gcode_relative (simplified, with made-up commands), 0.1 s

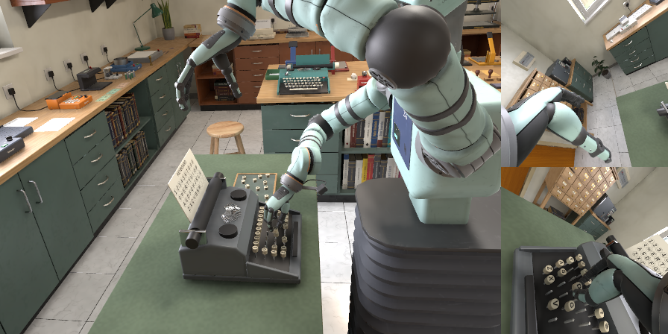R 389 4 97, 10 6 -99, 77 62 12, 3, tips 13 29 104, 13 52 105, 6 37 56. L 469 240 544, 0 0 -100, -87 -50 0, 81, tips 13 10 103, 18 -89 104, 3 -90 105. Base. Camera 306 888 746, 14 -88 -46, -99 -12 -7

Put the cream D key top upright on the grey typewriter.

T1 G91 G1 X-0.1 Y5.0 Z-5.1 A0.6 B-0.2 C-1.9 S0.0
T2 G91 G1 X0.1 Y0.6 Z-0.1
